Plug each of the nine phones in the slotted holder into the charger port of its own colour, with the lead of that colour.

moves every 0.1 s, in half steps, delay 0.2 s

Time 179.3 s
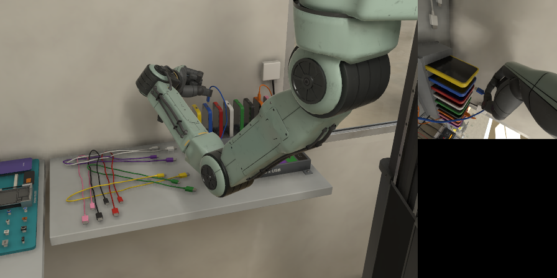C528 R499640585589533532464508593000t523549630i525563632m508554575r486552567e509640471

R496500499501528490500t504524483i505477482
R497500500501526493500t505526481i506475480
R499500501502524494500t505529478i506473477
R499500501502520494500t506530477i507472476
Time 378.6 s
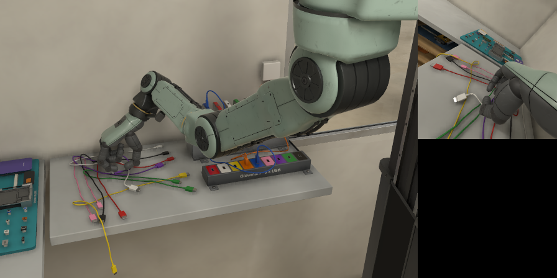C528 R436682539503599489404500471005t522538629i524574631m508552589r487548580e506625486

R506522481500526500500
R506528478500532500500t500504500i501495500
R506530481500526500500t500503500i501495500
R503528487500516500500t500503500i501495500
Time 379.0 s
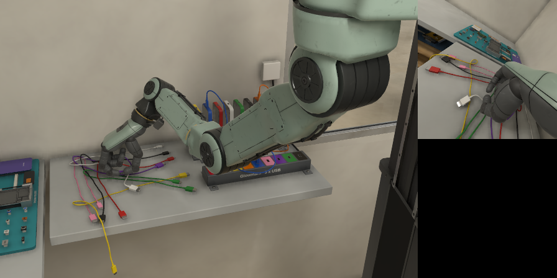C528 R436686536502599488401500486000t522543629i524570631m508552589r487548580e509632481

R501522496500508500500t500503500i500495500
R500516500t500504500i500496500
R500506500t500504500i501495499
Rt500504500i501495499
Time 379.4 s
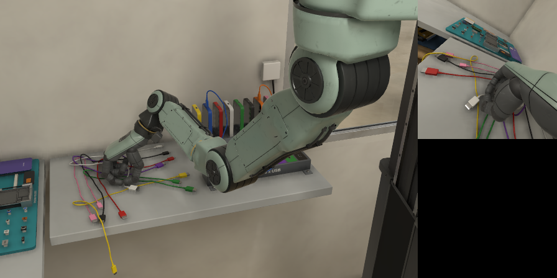C528 R437691534500599488400500497000t522546629i525564631m508552589r487548580e512639474

Rt500504499i501496498
Rt500502499i500497498r500500499
Rt501507496i501493495m500500497r500500497
Rt501510494i502490493m500500496r500500496
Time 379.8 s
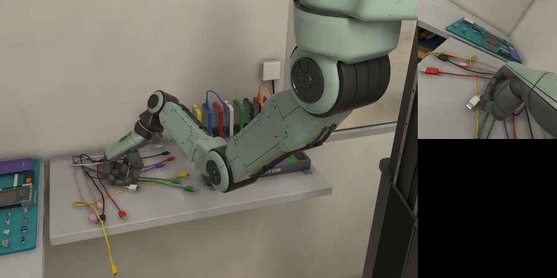C528 R437691534500599488400500497000t522548629i525563632m508552589r487548580e512639474

Rt501511494i502489493
Ri502489493m500500496r500500496
R500498500t500511494m500500496
R501492499m500500496r500500497
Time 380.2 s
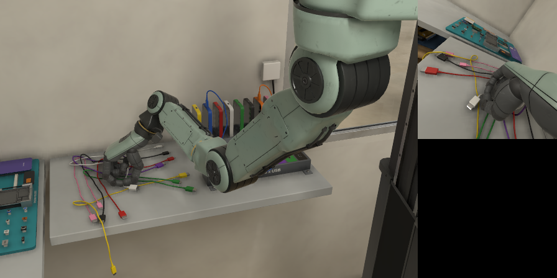C528 R437692534500599488400500497000t524548629i528562631m508552586r487549576e512639474

R500484500m500500496r500501497
R500482500m500500496r500501497
R500488500r500501497
Rm500500497r500501497
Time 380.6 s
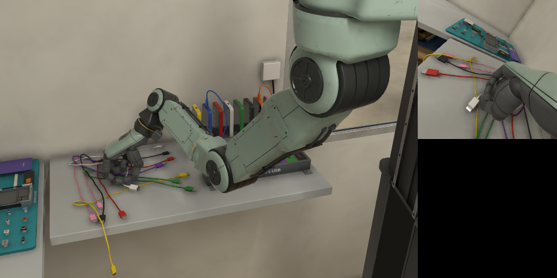C528 R437689534500599488400500497000t524548629i527562631m508552581r487549572e512639474

Rm500501497r500501497
Rr500501498
Rm500501499r500501499
R500498500
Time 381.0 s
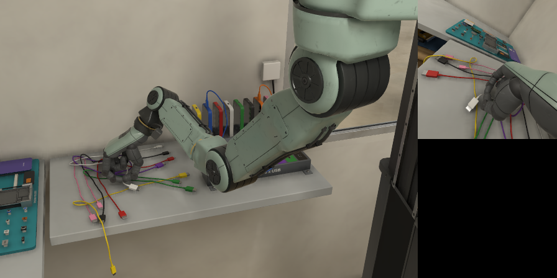C528 R437689534500599488400500497000t524548629i527562631m508553577r487550568e512639474

R497494497
R493488496
R483484493
R474482487500498500500
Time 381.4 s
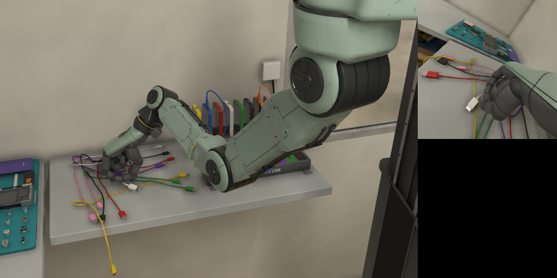C528 R437688534500599488400500497000t524548629i527562631m508554576r487551568e512639474

R469488483500494500500
R469496483500492500500
R476508484500490500500
R485518487500490500500
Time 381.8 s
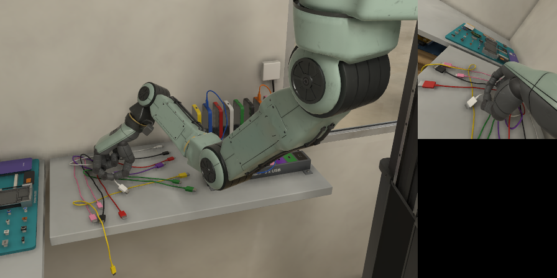C528 R431685531501599488400500494000t524548629i527562631m508554576r487551568e509638474

R498522493499492501500
R507522495499494501500
R510516498500494500500
R507510498
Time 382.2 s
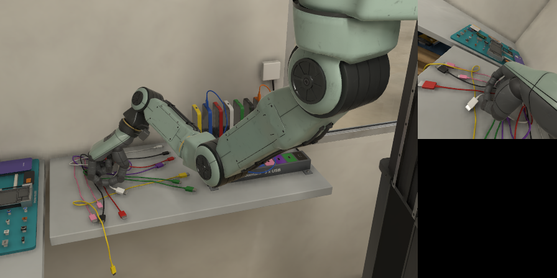C528 R429689529501599488401500487000t524548629i527562631m508554576r487551568e506636475

R503504500
hold
hold
hold
